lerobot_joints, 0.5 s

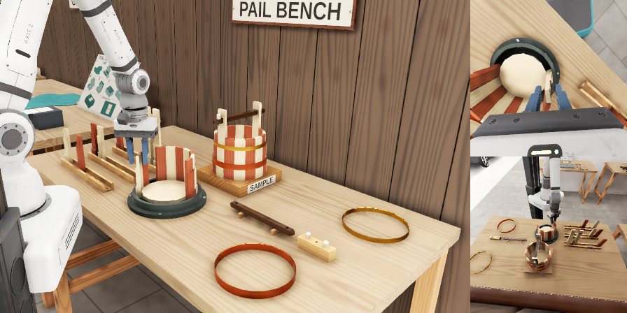R joints 42 19 133 1 27 -32, 341 -249 127, 1 0 -100, 18 98 0, 28. Torso joints 506. Base. Camera -790 -354 547, 93 -14 -35, -15 -99 1
{"j1.pos": 41.7, "j2.pos": 19.5, "j3.pos": 133.1, "j4.pos": 0.5, "j5.pos": 27.0, "j6.pos": -31.6, "grip.pos": 25, "t1.pos": 506.3, "forward.pos": 0.0, "left.pos": 0.0, "turn_left.pos": 0.0}

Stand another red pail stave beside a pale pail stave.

{"j1.pos": 35.9, "j2.pos": 12.5, "j3.pos": 130.0, "j4.pos": 0.4, "j5.pos": 36.9, "j6.pos": -31.4, "grip.pos": 25, "t1.pos": 506.3, "forward.pos": 0.1, "left.pos": 0.0, "turn_left.pos": 0.0}
